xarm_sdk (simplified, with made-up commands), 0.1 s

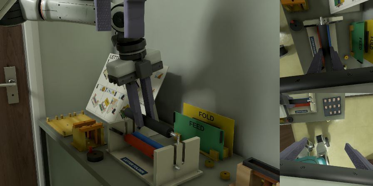R 300 -280 1116, 0 0 -100, -42 -91 0, 128. L 533 -127 871, 21 -3 -98, 95 -21 21, 25. Base. Camera -12 -613 1140, 71 65 -27, 68 -74 0
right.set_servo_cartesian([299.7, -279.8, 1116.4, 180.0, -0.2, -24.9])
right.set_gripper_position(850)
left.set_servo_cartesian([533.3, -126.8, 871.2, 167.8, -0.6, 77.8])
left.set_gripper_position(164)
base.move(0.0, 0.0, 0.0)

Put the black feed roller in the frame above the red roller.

right.set_servo_cartesian([299.4, -279.7, 1116.4, 180.0, -0.2, -24.9])
left.set_servo_cartesian([532.8, -126.0, 869.6, 167.7, -0.5, 77.8])
left.set_gripper_position(98)
